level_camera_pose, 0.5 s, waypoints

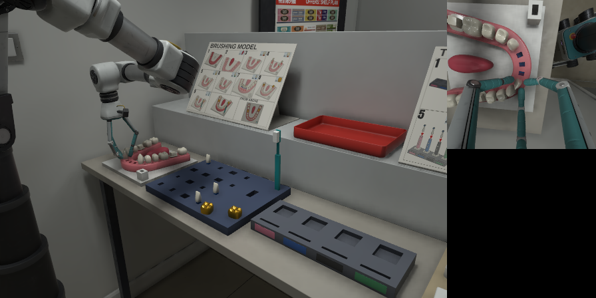R -380 433 1102, 7 100 2, -94 7 -33, 20, tips 0 -25 200, 11 6 197, -10 6 197. Base. Camera 466, -1 36 93, 100 3 0
R405608525507600502406507467020t500500500i500500500m500500500 B500500500

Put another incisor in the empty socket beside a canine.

R405607525507600502406507467028t500500499i504503503m495504503
